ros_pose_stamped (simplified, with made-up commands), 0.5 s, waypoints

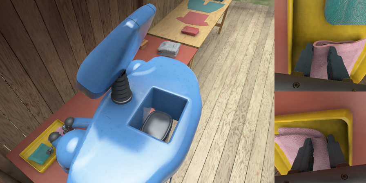R 609 0 836, 39 7 -92, -92 6 -39, 29. L 614 96 836, 38 -10 -92, 92 -3 39, 30. Base. Camera -239 344 2055, 35 -59 -73, -88 -48 -3
right_pose: {position: {x: 0.6088, y: -0.0002, z: 0.8359}, orientation: {x: -0.676, y: 0.708, z: -0.114, w: 0.168}}
right_gripper: {position: 0.0294}
left_pose: {position: {x: 0.6140, y: 0.0958, z: 0.8362}, orientation: {x: 0.709, y: 0.675, z: 0.107, w: 0.173}}
left_gripper: {position: 0.0301}
base: {forward: 0.0000, left: 0.0000, turn_left: 0.000}

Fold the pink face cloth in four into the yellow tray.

right_pose: {position: {x: 0.6020, y: 0.0007, z: 0.8658}, orientation: {x: -0.680, y: 0.713, z: -0.097, w: 0.141}}
left_pose: {position: {x: 0.6073, y: 0.0952, z: 0.8661}, orientation: {x: 0.714, y: 0.680, z: 0.089, w: 0.143}}
base: {forward: 0.0000, left: -0.0006, turn_left: 0.000}
